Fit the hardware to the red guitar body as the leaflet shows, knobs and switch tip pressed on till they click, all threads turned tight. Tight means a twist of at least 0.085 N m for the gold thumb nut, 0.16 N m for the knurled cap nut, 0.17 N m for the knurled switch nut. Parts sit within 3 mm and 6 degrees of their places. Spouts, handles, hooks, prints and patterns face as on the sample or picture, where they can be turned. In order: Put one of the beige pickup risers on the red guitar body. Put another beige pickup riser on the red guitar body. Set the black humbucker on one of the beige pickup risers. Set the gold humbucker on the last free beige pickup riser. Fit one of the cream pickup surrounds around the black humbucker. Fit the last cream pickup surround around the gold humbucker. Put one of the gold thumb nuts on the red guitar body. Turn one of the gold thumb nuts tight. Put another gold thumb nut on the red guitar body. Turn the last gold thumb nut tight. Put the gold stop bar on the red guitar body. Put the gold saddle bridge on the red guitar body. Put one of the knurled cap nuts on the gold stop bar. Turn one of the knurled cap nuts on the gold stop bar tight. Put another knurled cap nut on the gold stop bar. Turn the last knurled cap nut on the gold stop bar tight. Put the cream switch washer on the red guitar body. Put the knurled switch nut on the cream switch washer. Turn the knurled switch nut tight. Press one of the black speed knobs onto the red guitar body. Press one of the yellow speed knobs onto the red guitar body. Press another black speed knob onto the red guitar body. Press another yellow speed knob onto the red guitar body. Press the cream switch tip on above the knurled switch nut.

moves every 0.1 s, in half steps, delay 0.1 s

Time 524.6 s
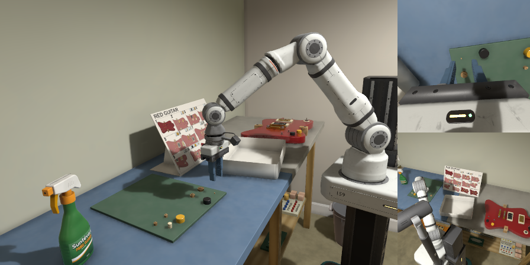C515 R508603474500600501440501420034e587496483

R467534462
R485520483
hold
hold
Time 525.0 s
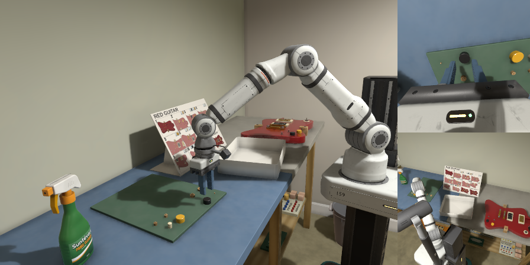C515 R500610465500600500440500420034e579504478

hold
R498510500
R500522500
R500536500
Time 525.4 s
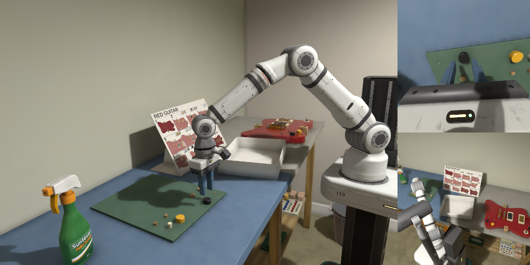C515 R500610465500600500440500420034e579504478

R500540500
R500534500
R500524502
R500512502
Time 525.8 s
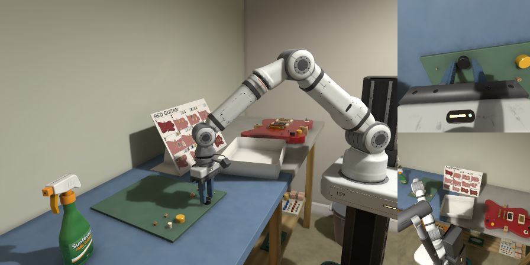C515 R500618465500600500440500420034e576507478

hold
hold
hold
R502498500500500500483
hold
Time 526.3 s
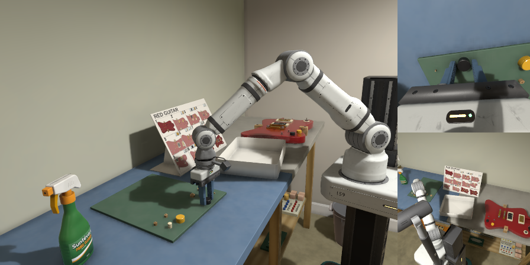C515 R500619465500600500440500420034e576508478

hold
hold
hold
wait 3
R500480500
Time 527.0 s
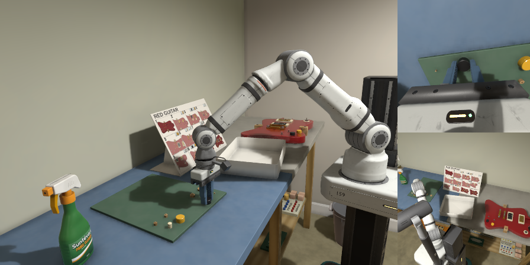C515 R500619465500600500440500420027e576508478

R502458504
R516438523
R534432548
R552434576
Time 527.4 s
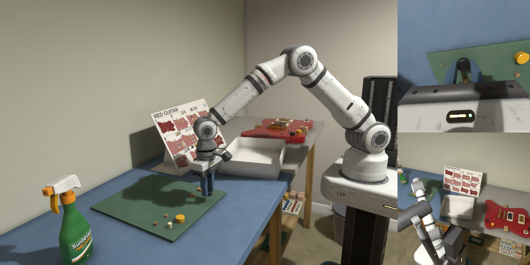C515 R502611468500600500440500420027e579504479

R565442596
R574452607
R576456609
R576462611
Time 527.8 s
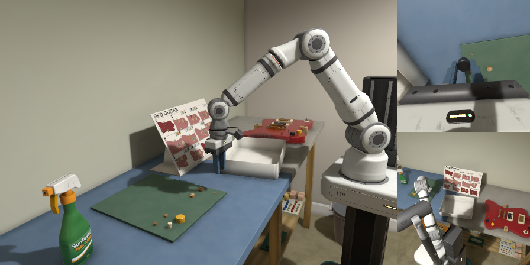C515 R515599487499600500440499420027e593492488

R576466611
R576468613
R576468613
R576472613
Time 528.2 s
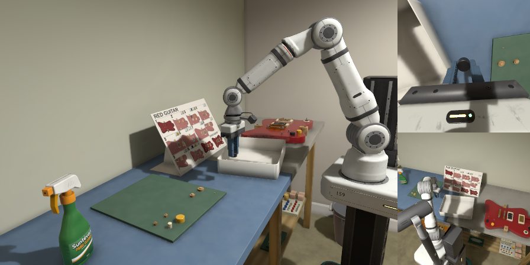C515 R531592510499600500440499420027e607483496

R576476613502498498500
R576478613
R576480615
R578484615
